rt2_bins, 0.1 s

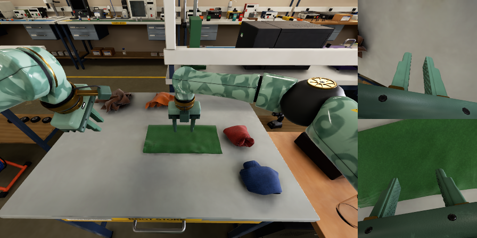R 574 -19 863, -1 0 -100, 0 -100 0, 56. L 491 249 974, 35 0 -94, -94 1 -35, 20. Base. Head 0 43. Camera 197 0 1269, 73 0 -68, 0 -100 0

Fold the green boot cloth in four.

0 127 129 121 128 128 128 125 128 128 128 128 128 128 209 128 128 128 128 128
